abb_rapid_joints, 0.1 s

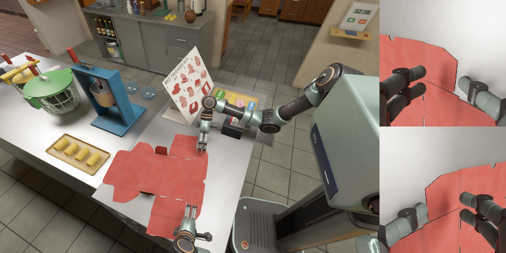R joints 17 11 92 51 -105 -80, 498 -162 31, -1 61 -79, -3 79 61, 38, tips 0 -27 145, 12 28 147, -12 28 147. L joints 15 13 94 53 -103 -77, 492 170 31, 2 -61 -79, -1 79 -61, 38, tips 0 28 145, 12 -28 146, -12 -28 146. Torso joints 737. Base. Camera 451 344 796, 14 -63 -76, -98 -20 -1
T_ROB_R: MoveAbsJ [16.7,11.5,91.8,50.9,-104.6,-79.7], vmax, fine, tool0;
T_ROB_R: g_MoveTo 38.0;
T_ROB_R: Set_thumb [0.0,-27.0,144.7];
T_ROB_R: Set_index [11.5,28.2,146.5];
T_ROB_R: Set_middle [-11.5,28.2,146.5];
T_ROB_L: MoveAbsJ [14.8,13.3,94.2,52.7,-103.1,-76.8], vmax, fine, tool0;
T_ROB_L: g_MoveTo 38.4;
T_ROB_L: Set_thumb [0.0,27.5,144.9];
T_ROB_L: Set_index [11.5,-28.0,146.3];
T_ROB_L: Set_middle [-11.5,-28.0,146.3];
Set_torso [737.1];
Set_base [0.0,0.0,0.0];

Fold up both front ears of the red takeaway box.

T_ROB_R: MoveAbsJ [16.5,10.2,92.2,49.8,-104.8,-79.4], vmax, fine, tool0;
T_ROB_R: g_MoveTo 42.8;
T_ROB_R: Set_thumb [0.0,-31.5,145.6];
T_ROB_R: Set_index [11.5,28.4,146.8];
T_ROB_R: Set_middle [-11.5,28.4,146.8];
T_ROB_L: MoveAbsJ [14.7,11.4,94.6,50.8,-103.5,-76.5], vmax, fine, tool0;
T_ROB_L: g_MoveTo 41.7;
T_ROB_L: Set_thumb [0.0,30.1,145.5];
T_ROB_L: Set_index [11.5,-28.3,146.3];
T_ROB_L: Set_middle [-11.5,-28.3,146.3];
Set_base [0.0,0.1,0.0];
